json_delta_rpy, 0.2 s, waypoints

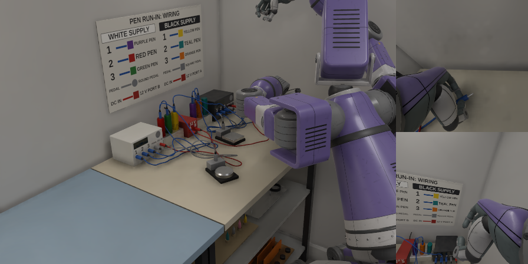R 639 -43 1263, 20 42 -88, 96 8 25, 11, tips 17 28 107, 17 66 108, 7 43 74, -10 40 66. L 658 -147 806, -2 -7 -100, -96 28 0, 0, tips 18 -37 105, 19 -56 107, 7 -44 65, -10 -41 57. Base. Camera -688 789 1456, 85 -34 -40, -39 -92 -5

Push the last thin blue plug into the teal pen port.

{"right": {"position": {"x": -0.1, "y": 0.0, "z": 0.1}, "thumb": {"thumb_x": 0.0, "thumb_y": 0.1, "thumb_z": 0.0}, "index": {"index_x": -0.2, "index_y": -0.2, "index_z": 0.0}, "middle": {"middle_x": 0.0, "middle_y": 0.1, "middle_z": 0.2}, "ring": {"ring_x": 0.0, "ring_y": 0.0, "ring_z": 0.1}}, "left": {"position": {"x": 4.1, "y": 4.8, "z": 27.9}, "rotation": {"roll": 2.5, "pitch": -0.6, "yaw": -0.3}, "thumb": {"thumb_x": 2.3, "thumb_y": -18.4, "thumb_z": -11.5}, "index": {"index_x": 3.9, "index_y": 18.9, "index_z": -13.3}, "middle": {"middle_x": 0.0, "middle_y": 0.0, "middle_z": -1.0}, "ring": {"ring_x": 0.0, "ring_y": -0.1, "ring_z": -0.5}}, "base": {"forward": 0.1, "left": 0.0, "turn_left": 0.0}}
